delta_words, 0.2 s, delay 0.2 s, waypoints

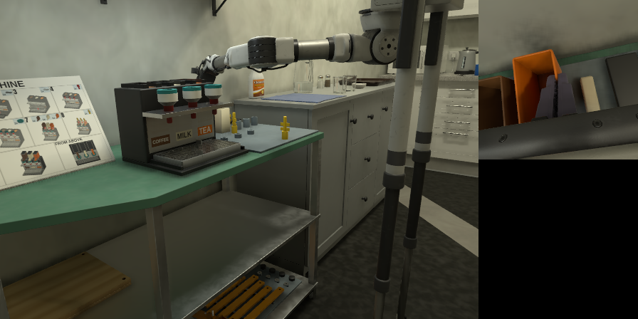R -215 195 1529, -49 77 40, 62 -1 78, 3. Base. Camera 1103, -1 27 96, 100 3 0

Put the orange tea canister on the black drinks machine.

R right 51 up 109 near 45 cw 1 close 3 B500500500
